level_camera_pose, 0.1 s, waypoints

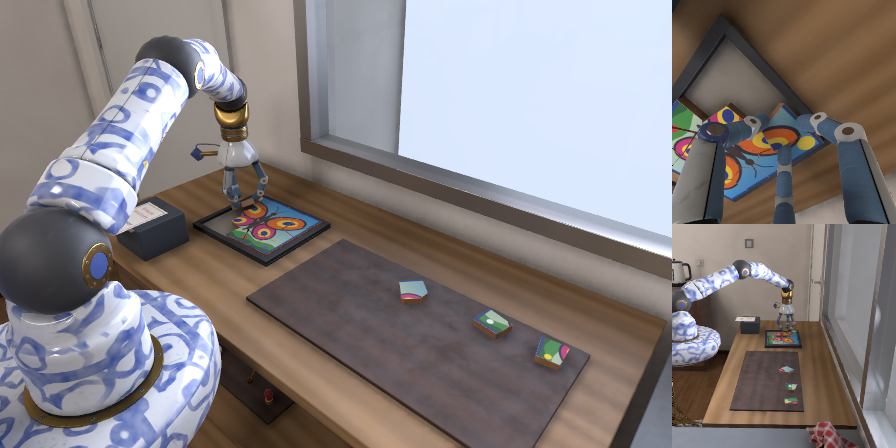R -232 533 1040, 0 100 0, 39 0 92, 38, tips 0 -28 147, 21 12 145, -24 15 146. Base. Camera 576, -1 51 86, 100 2 0
R442633510500600500539500592038t500500500i500500500m500500500 B500500500

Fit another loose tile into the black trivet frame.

R442634510500600500539500592023t500503499m503496499
